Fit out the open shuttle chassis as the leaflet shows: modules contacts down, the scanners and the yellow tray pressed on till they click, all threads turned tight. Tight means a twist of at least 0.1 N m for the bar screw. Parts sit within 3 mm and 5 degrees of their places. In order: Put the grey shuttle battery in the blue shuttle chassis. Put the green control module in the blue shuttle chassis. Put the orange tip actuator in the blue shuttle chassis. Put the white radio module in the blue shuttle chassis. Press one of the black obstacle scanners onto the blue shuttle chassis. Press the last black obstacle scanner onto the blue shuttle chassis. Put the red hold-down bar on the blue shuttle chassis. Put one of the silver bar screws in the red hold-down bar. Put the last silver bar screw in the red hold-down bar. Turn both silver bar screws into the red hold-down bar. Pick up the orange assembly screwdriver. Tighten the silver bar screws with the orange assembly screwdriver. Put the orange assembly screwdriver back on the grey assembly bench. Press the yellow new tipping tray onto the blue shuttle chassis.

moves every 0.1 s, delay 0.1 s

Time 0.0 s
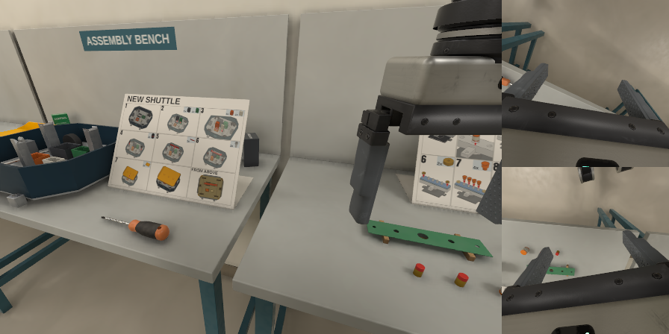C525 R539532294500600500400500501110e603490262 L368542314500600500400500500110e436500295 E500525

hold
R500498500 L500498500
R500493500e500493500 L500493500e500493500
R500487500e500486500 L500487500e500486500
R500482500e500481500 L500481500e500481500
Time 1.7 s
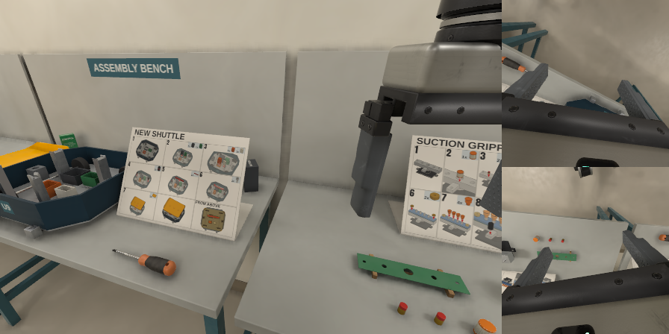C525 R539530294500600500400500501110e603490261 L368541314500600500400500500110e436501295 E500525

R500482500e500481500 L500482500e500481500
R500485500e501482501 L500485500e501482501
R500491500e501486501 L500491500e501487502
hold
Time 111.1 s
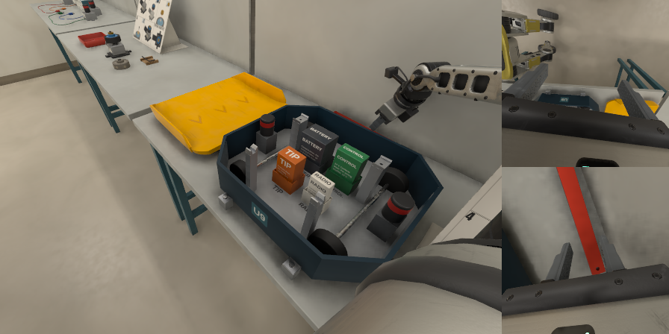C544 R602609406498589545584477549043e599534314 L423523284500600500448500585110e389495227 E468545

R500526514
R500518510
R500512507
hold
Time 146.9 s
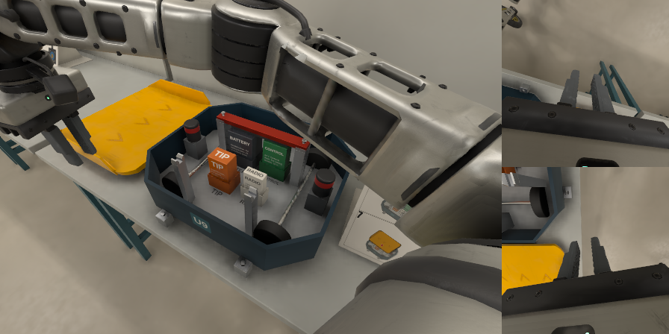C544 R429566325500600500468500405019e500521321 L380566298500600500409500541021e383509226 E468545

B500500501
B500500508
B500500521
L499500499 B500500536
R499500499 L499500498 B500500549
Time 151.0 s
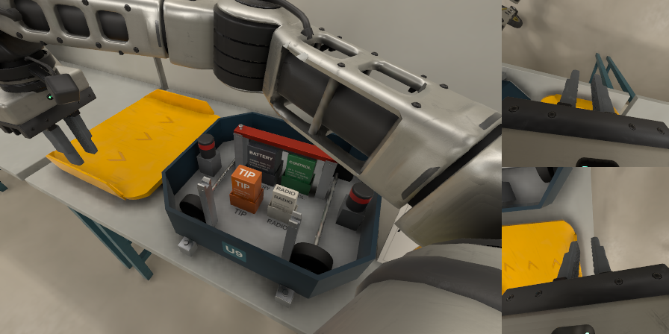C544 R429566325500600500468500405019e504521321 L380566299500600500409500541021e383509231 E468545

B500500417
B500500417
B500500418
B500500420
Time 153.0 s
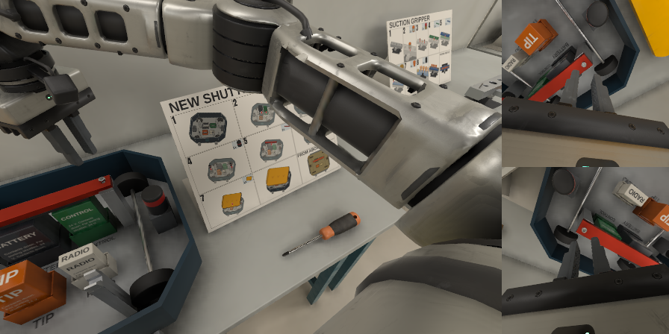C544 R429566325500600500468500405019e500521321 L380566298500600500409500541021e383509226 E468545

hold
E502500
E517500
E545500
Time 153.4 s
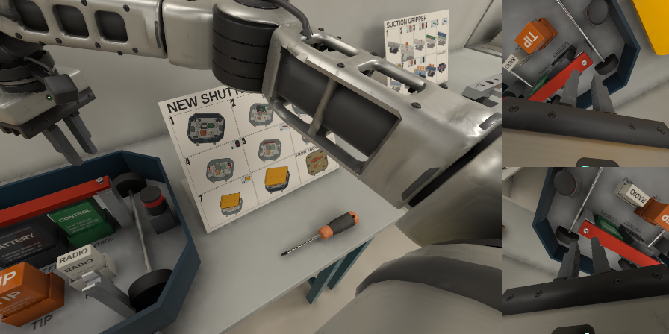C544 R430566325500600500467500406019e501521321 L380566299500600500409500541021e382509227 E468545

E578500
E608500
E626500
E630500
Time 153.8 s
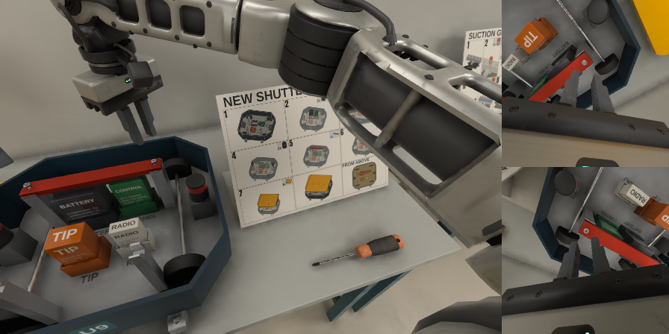C544 R466566343500600500437500422019e531521315 L410566335500600500428500570021e388509267 E488545

E618500
E592500
E557500
hold
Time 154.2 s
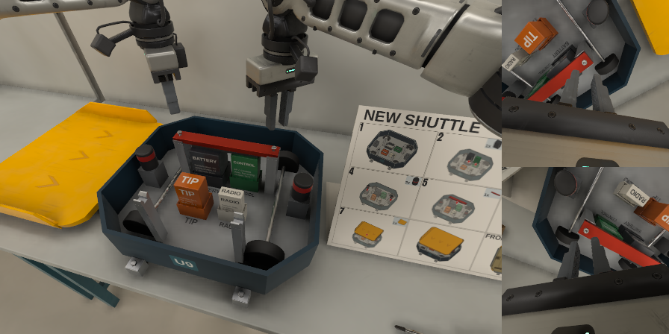C544 R523566346500600500408500461019e567521290 L470566365500600500470500595021e418509315 E517545

hold
hold
hold
hold
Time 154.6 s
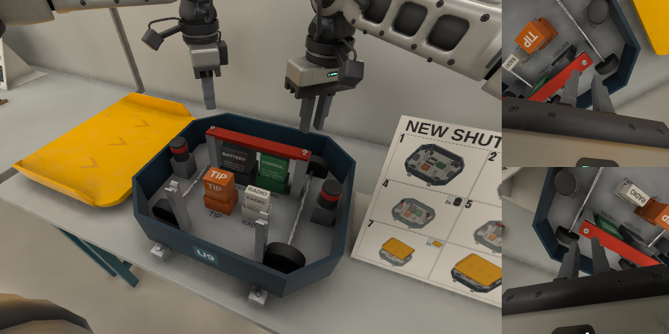C544 R530566344500600500406500467019e571521286 L478566367500600500476500597021e423509320 E520545

hold
R500505500 L500505500
R499511500 L499511499
R499518500 L499518499
R499521499 L499521499
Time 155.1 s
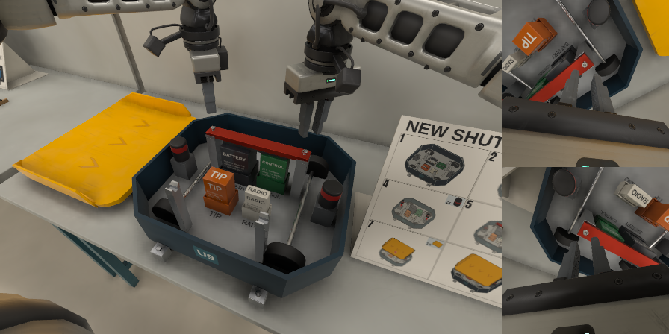C544 R529570344500600500406500467019e571523286 L478570366500600500476500597021e423511320 E520545

R500517499 L500518499
R500510500 L500511500
R500505500
hold
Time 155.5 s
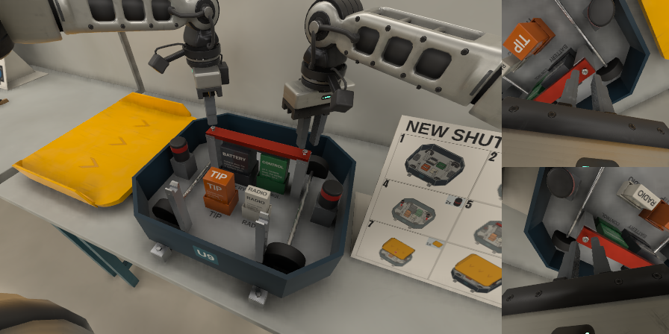C544 R529576344500600500406500467019e572526286 L478576366500600500476500597021e423513321 E520545

L500500500
hold
R500500500500499500500 L500501500500499500500
R500503500500497500500 L500503499500496500500
R500506500501494500500 L500507499500494500500
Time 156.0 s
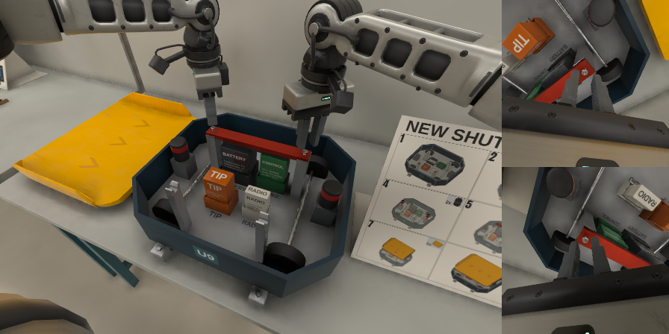C544 R529576344500600500406500465019e572526286 L478576366500600500473500596021e422513321 E520545

R500509501501494500500 L500509499500494500500
R500510501500496500500 L500510500500495500500
R500509500 L500509500
R500507500500500500481 L500507500500499500480
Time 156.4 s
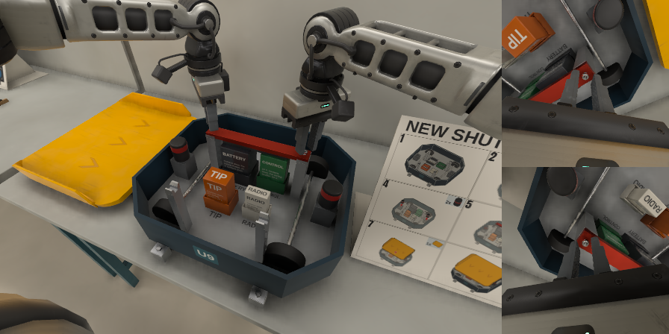C544 R529580344500600500409500459019e572528286 L478580366500600500466500594021e422514321 E520545

L500504500
R500501500
hold
R500500500500504500500 L500501500500504500500
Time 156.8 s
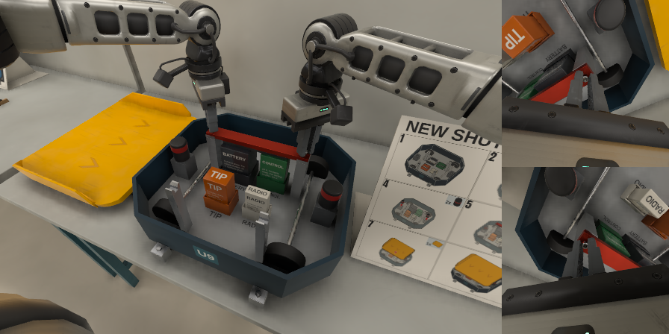C544 R529581344500600501409500460010e572529286 L478581366500600500466500594010e422515321 E520545

R500500500500524500500 L500501500500525500500
R500500500500546500500 L500501500500546500500
R500500500500555500500 L500501500500556500500
R500500500500557500500 L500501500500558500500e499502500
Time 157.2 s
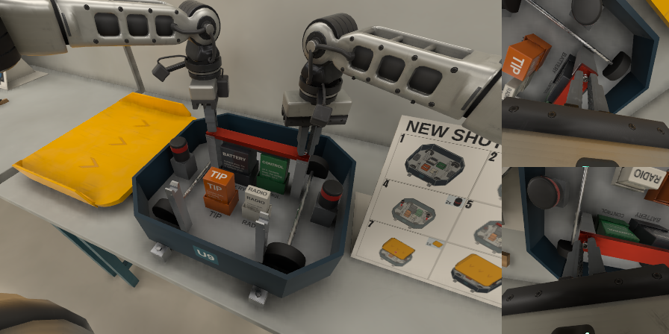C544 R529581344500600500401500516010e572529286 L478581366500600500523500597010e422517321 E520545

R500500500500558500500 L501501499500558500500
R500500500500558500500 L500501499500558500500
R500500500500557500500 L500501499500558500500
R500500500500557500500 L500501499500557500500
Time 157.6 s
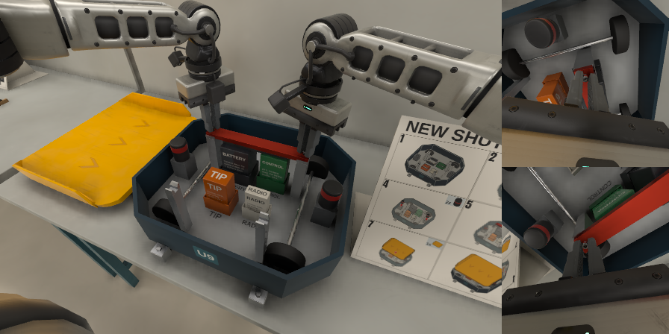C544 R529581344500600500450500586010e572529286 L478581366500600501590500543010e422518322 E520545

R500500500500558500500 L500501499499557500500
R500500500500558500500 L500501499499558500500e500501500
R500500500500557500500 L500501499500558500500
R499500501500557499500 L500501499500557500500
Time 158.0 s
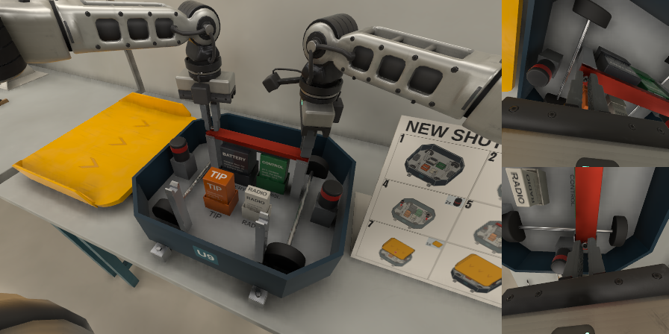C544 R529581344500600500524500597010e572529286 L478581366500600500595500469010e421519322 E520545

R499500501500558499500 L500501499500557500500
R500500501501558500500 L499501499500558500500
R500500501501557500500 L499501499499558501500e500502500
R500500501501557500500 L499501499500558501500
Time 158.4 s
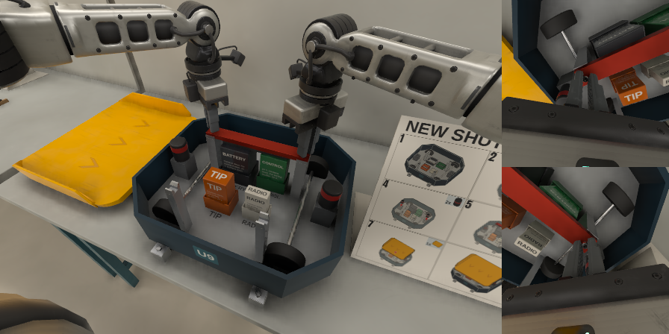C544 R529581344500600500590500543010e572528286 L478581366501600500536500407010e421521322 E520545

R500500501500558500500 L499501499500557500500
R500500501500558499500 L499501499500557500500
R500500501500558499500 L499500500500558501500e502499501
R500500501501558499500 L499500500500558501500
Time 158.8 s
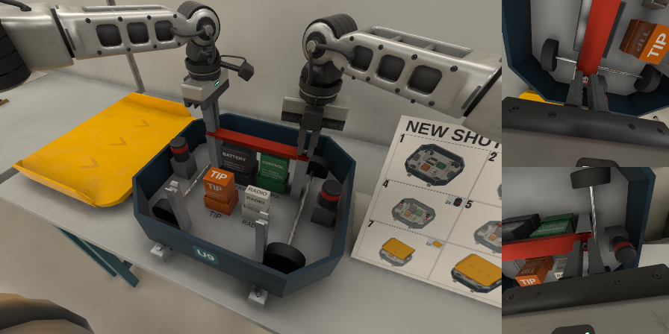C544 R529581344500600499586500449009e572528286 L478581366500600500442500419010e421521322 E520545

R500500501501557500500 L499500500500557500500
R501500501500557500500 L499500500500557500500
R501500501500558500500 L499500500500557501500
R501500501500558500500 L499500500500558501500
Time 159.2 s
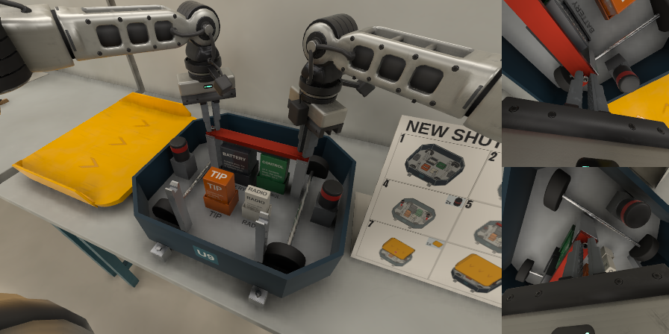C544 R529581344499600500515500401009e572528286 L478581366500600500400500492010e421523322 E520545

R501500501500558500500 L500500500500558500500e500500500
R501500500500554499500 L500500500500553500500
R501500500500533499500 L500500500500533500500
R501500500500511500500 L501500500500512500500
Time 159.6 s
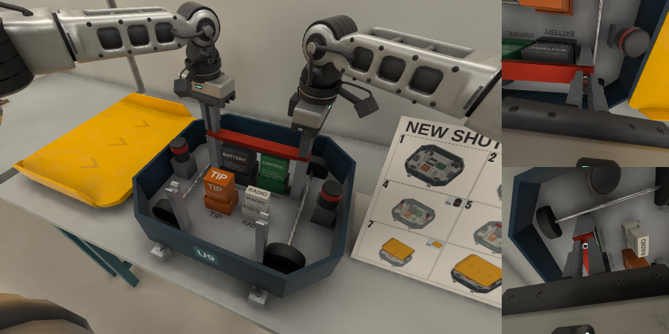C544 R529582344500600500448500415010e572528286 L478582366500600500418500558010e421523322 E520545

hold
hold
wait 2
R501500500500500500510 L501500500500500500510
hold
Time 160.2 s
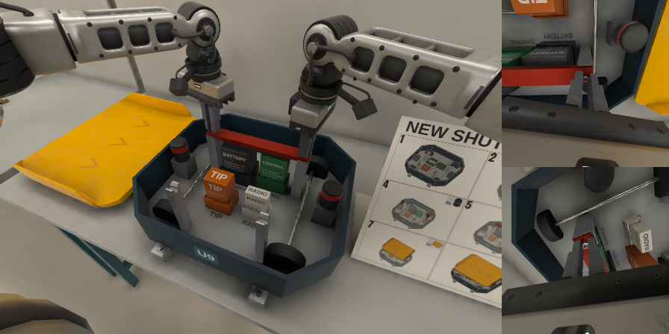C544 R529582344499600500445500417012e573528286 L478582366500600500421500562010e421523322 E520545

hold
L499500500
R499499500500487500500 L499500500500486500500
R499499500500464500500 L499500500500463500500
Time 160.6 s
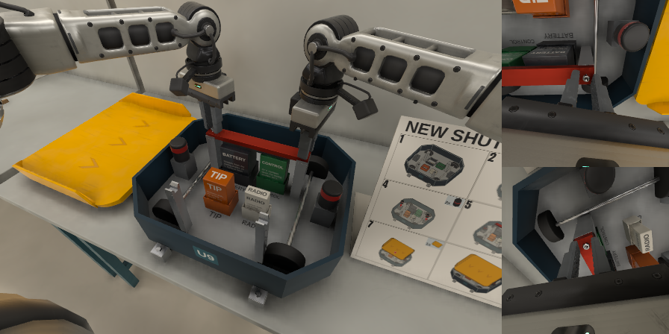C544 R530582344500600500447500415020e573528286 L478582366500600500420500559020e421523322 E520545

R500500500500448500500 L500500500500448500500
R500501500500443500500 L500500500500443500500e501496500
R500500500500442500500 L500500500500443500500
R500500500500442500500 L500500500500443500500
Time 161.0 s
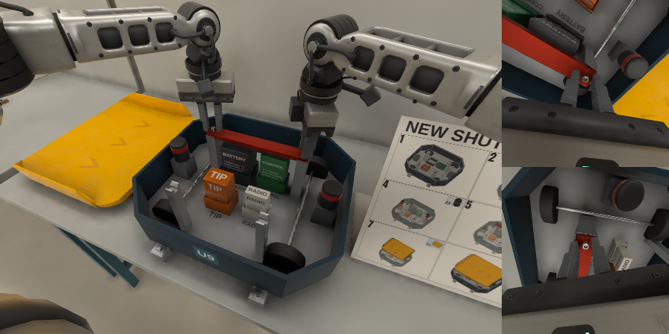C544 R529581344500600500510500401020e572528286 L478582366500600500400500497020e421523322 E520545

R500500500500443500500 L500501500500442500500
R500500500500443500500 L500500500500442500500e501496500
R500500500500442500500 L500500500500443500500
R500500500500442500500 L500500500500443500500
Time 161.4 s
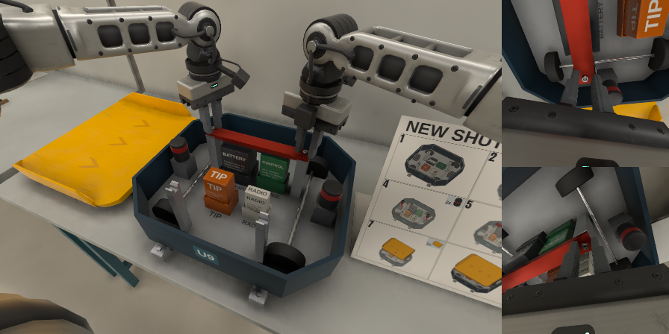C544 R529581344500600500589500454020e572528286 L478582366500600500448500415020e421521322 E520545

R500500500500443500500 L500500500500442500500
R500500500500443500500 L500500500500442499500e499497499
R500500500500442500500 L500499500500443499500
R500499500500442500500 L500500500500443500500
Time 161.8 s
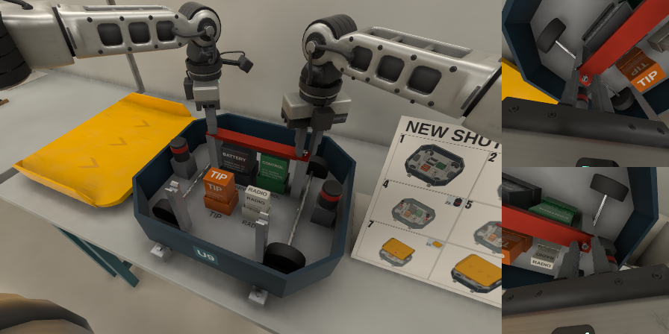C544 R529581344500600500596500529020e572528286 L478582366500600500522500402020e421521322 E520545

R500499500500443500500 L500500500500442500500
R500500500500443501500 L500500500500442500500e501496500
R500500500500442501500 L500500500500443500500
R500501500500442500500 L501500500500443500500
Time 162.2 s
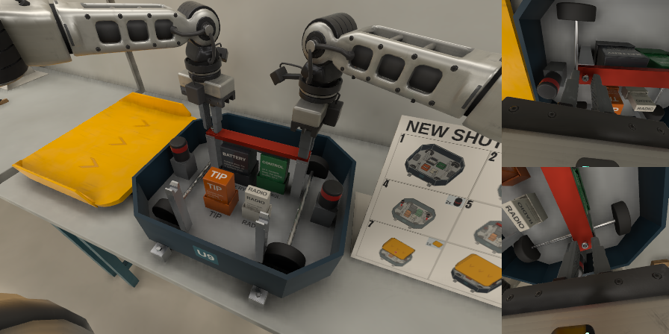C544 R529581344500600500539500592020e572528286 L478582366500600500589500455020e421520322 E520545

R500501500500443500500 L500500500500442500500
R500500500500443500500 L500500500500442500500e502494500
R500499500500442500500 L500500500500443500500
R500500500500442500500 L500499500500443500500
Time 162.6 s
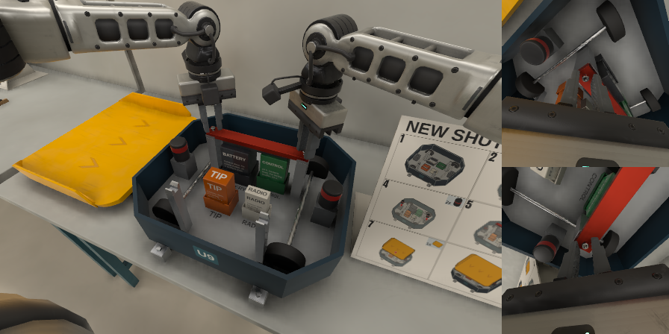C544 R529581344500600500454500589020e572528286 L478582366500600500592500540020e422518322 E520545

R500500500500443500500 L500500500500442500500
R500500500500443500500 L500500500500442500500
R500500500500443500500 L500500500500443500500e502496500
R500500500500442500500 L500500500500443500500
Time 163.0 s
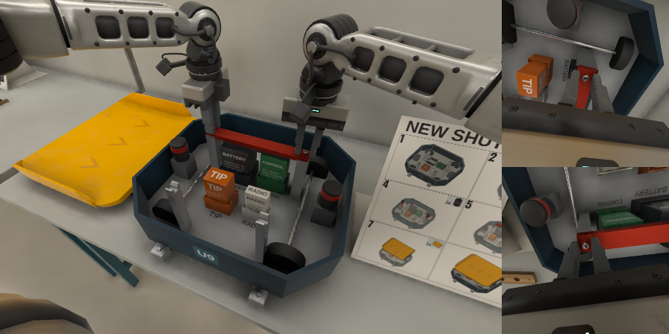C544 R529581344500600501400500510020e572529286 L478582366500600500517500599020e422516321 E520545

R501500500499455500500 L500500500500455500500
R501500500499479500500 L500500500500479500500
R499500500500495500500
hold
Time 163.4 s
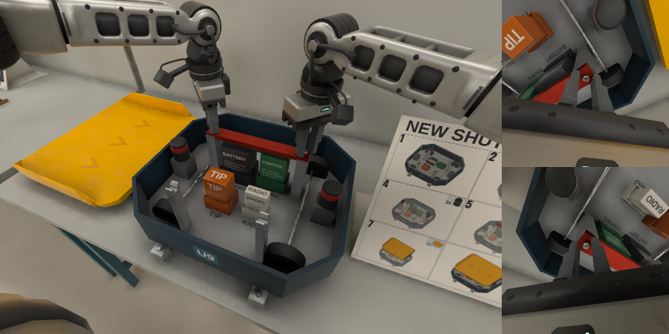C544 R530581344500600500409500459020e572529286 L478581366500600500466499594020e422516321 E520545

R500500500
hold
hold
R501500500
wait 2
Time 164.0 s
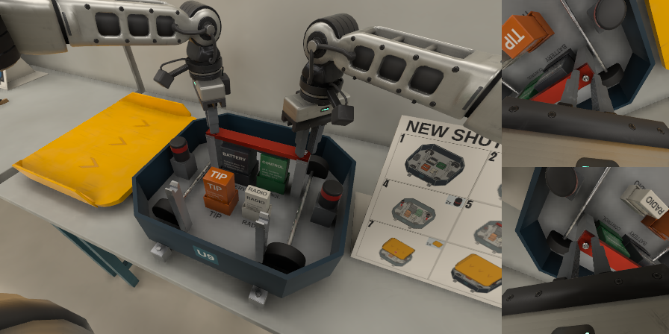C544 R530581344500600500409500459020e572529286 L478581366500600500467499594020e422516321 E520545

hold
R500501500500500500480 L500500500500499499480
R500501500500504500500 L500500500500503499500
R501501500500525499500 L500501500500524500500
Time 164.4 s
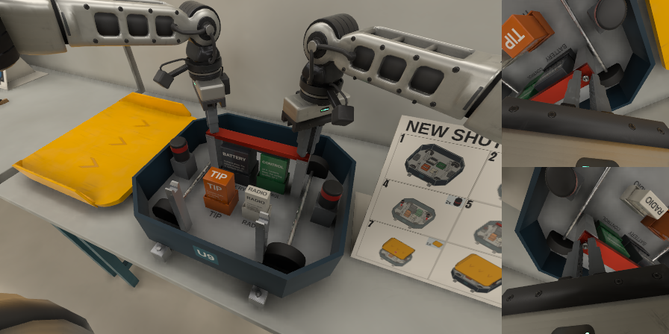C544 R529581344500600500408500461010e572529286 L478581366501600501468500595010e422516321 E520545

R501501500500546499500 L500501500499547500500e500501500
R501501500500555499500 L500501500499556500500
R501501500500558500500 L500500500500557500500
R502501500500558500500 L500500500501558500500
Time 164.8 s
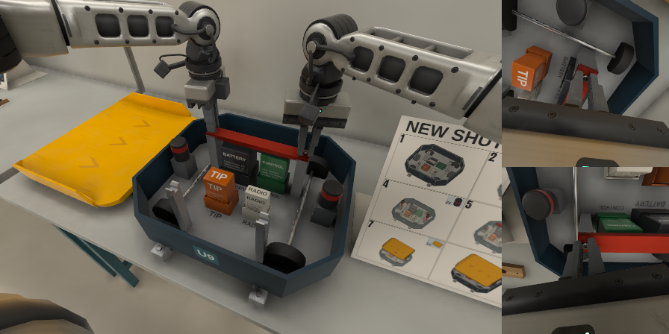C544 R529581344500600500404500527010e572529286 L478582366501600500534500594010e422516322 E520545

R502500500500558499500 L500500500501558500500
R501500500500558499500 L500500500500557500500
R502500500500557499500 L500500500500557500500e501502501
R502500500500557499500 L500500500500558500500
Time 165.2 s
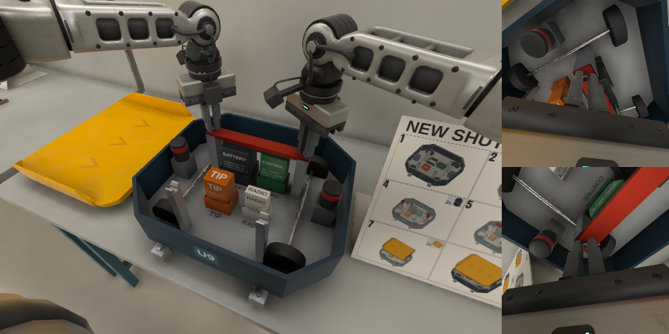C544 R529581344500600500470500595010e572528286 L478581366500600499597500523010e422519322 E520545

R501500500500558499500 L500500500501558500500
R501500500500558499500 L500500500501557500500
R501500500500557500500 L500500500500557500500e500500500
R501500500500557500500 L500500500500557500500
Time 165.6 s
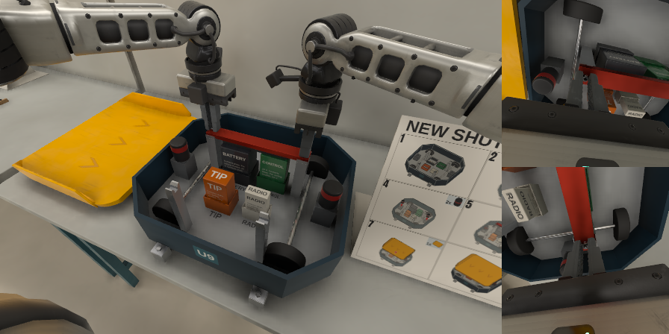C544 R529581344500600500545500589010e572528286 L478581366500600500586500449010e421520322 E520545

R501500500500558499500 L500500500500558500500
R501500500500558499500 L500500500500558500500
R501500500500558500500 L500500500500557500500
R501500500500558500500 L500500500500557500500
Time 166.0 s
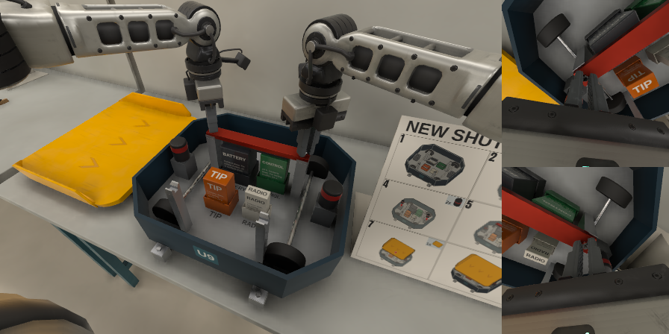C544 R529581344500600500599500512010e572528286 L478582366500600500505500400010e421521322 E520545

R501500500500557499500e501503500 L500500500500558500500e501498500
R501500500500557499500 L500500500500558500500
R501500500500558499500 L500500500500557500500
R501500500500558499500 L500500500500557500500
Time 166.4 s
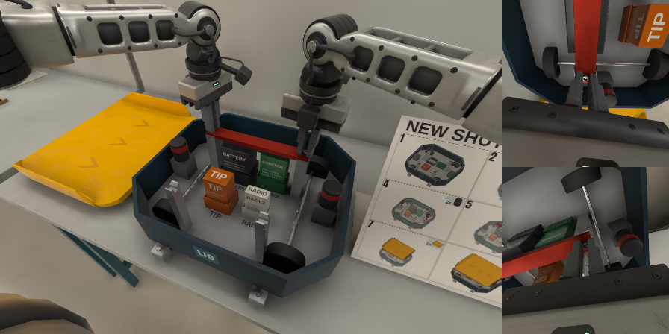C544 R529581344500600500572500431010e572529286 L478582366500600500426500433010e421522322 E520545

R501500500500557500500 L500500500500558500500
R501500500500557500500 L500500500500558500500
R501500500500558499500 L500500500500557500500
R501500500500558499500 L500500500500557500500e499498499
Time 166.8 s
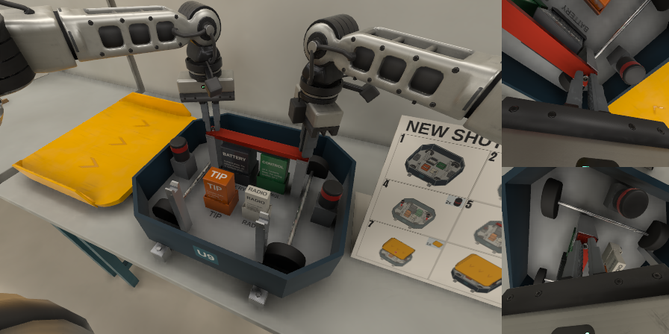C544 R529581344500600500493500400010e572529286 L478582366500600500401500514010e421523322 E520545

R501500500500553500500 L500500500500554500500
R501500500500533500500 L500500500500534500500
hold
R501500500500502500500
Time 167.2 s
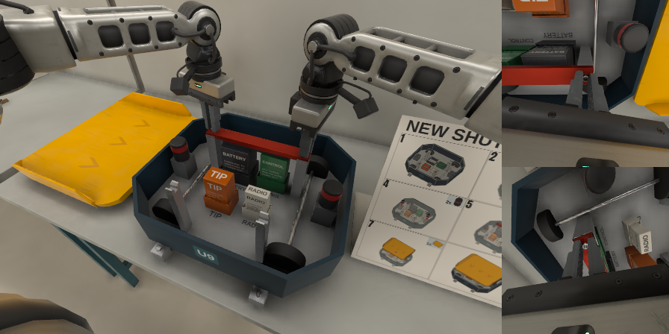C544 R529581344500600500445500417010e573529286 L478581366500600500421500561010e421523322 E520545

L500500500500500500500
hold
R501500500500499499510 L500500500500500500510
hold
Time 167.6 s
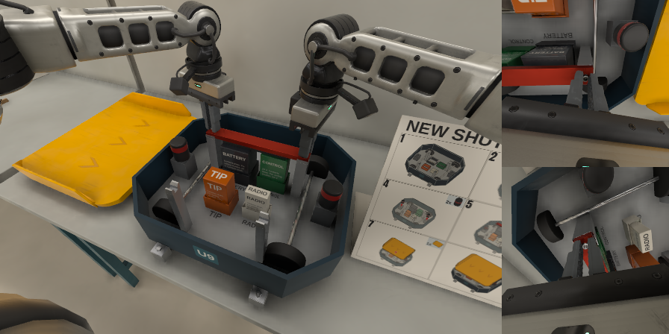C544 R530581344500600500444500417020e573528286 L478581366500600500421500561020e421523322 E520545

hold
hold
R499500500500496500500 L500500500500496500500
R499500500500475500500 L500500500500476500500
R500500500500453500500 L500499499500454500500
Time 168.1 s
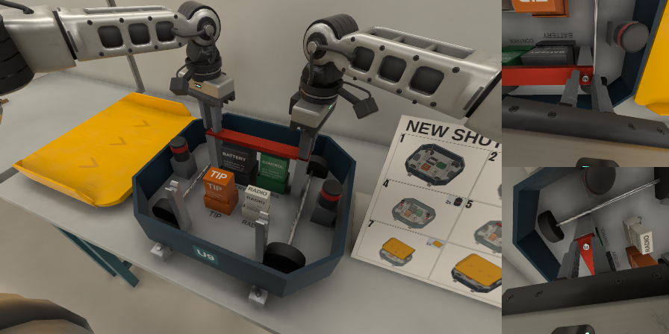C544 R530581344500600500451500413020e572528286 L478582366500600500417500555020e421523322 E520545

R500499500499444500500 L500499499500444500500
R500499500499443500500 L500500500500443500500
R499500500500443501500 L500500501500443500500e501496500
R500501500500443501500 L500500500500442500500
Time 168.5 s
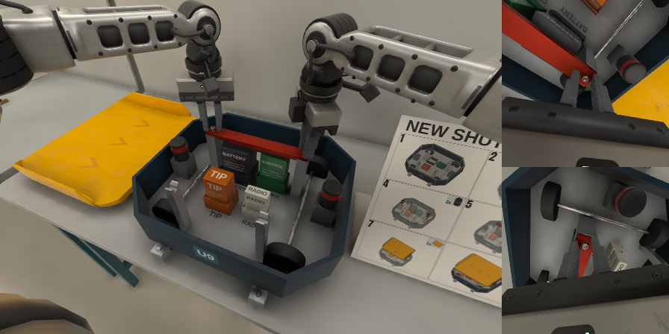C544 R530581344500600500532500405020e572528286 L478581366500600500403500475020e421522322 E520545

R501500500500442500500 L500500500500442500500
R500500500500442500500 L500501500500443500500
R499500500500443500500 L500500500500443500500
R500500500500443500500 L500500499500442500500e500494499
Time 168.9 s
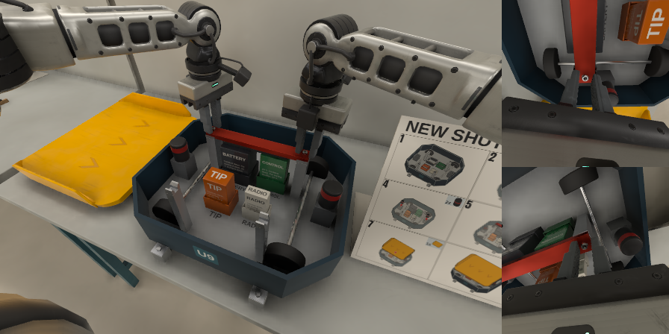C544 R530581344500600500594500465020e572529286 L478582366500600500457500410020e421522322 E520545

R500500500500442500500 L500500500500442500500
R500500500500442500500 L501499500500443500500
R500500501500443500500 L500500500500443500500
R500500501500443500500 L500500500500443500500
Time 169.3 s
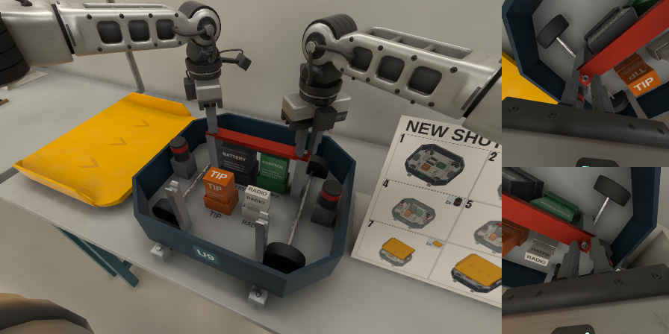C544 R530581344501600500587499550020e572529286 L478581366500600499543500410020e421520322 E520545

R500500500499442500500 L500500500500442500500
R500500499499442500500 L500500500500442500500
R500500500500443501500 L500500500500443500500e500494499
R500500500500443501500 L500500500500443500500
